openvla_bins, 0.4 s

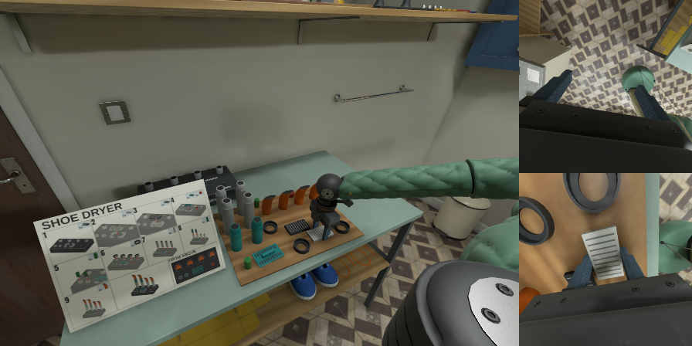R 229 221 842, 0 84 54, 38 50 -78, 49. L -837 158 -24, 0 84 54, 81 -31 49, 110. Base. Head -35 33. Camera 663, 0 -84 -54

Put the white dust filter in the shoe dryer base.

126 106 114 128 128 128 87 128 128 128 128 128 128 255 128 128 128 128 128
